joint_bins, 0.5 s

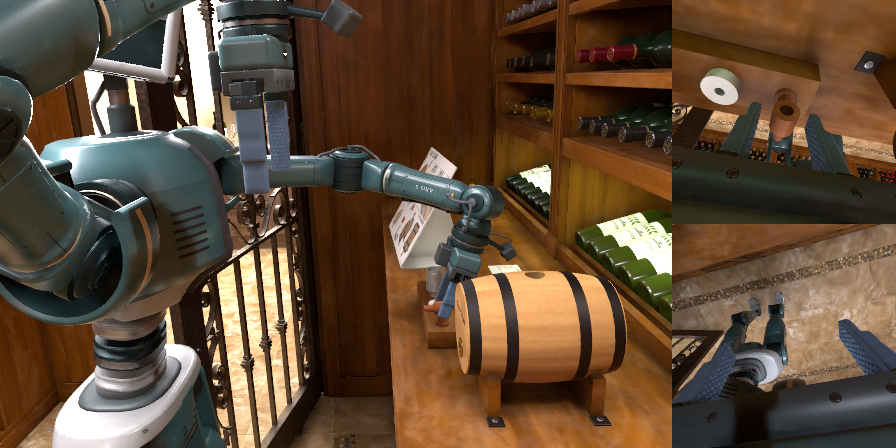R joints 150 56 -102 113 137 -111 62, 286 -238 420, 0 0 -100, 0 -100 0, 110. L joints 84 30 -94 68 -80 98 -141, 500 199 76, -35 -1 -94, 1 -100 0, 48. Torso joints 503. Base. Camera 398 -764 502, -9 96 -26, 100 8 -6

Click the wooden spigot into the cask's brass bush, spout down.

128 128 128 128 128 128 128 255 126 130 128 132 127 124 129 19 128 128 128 128
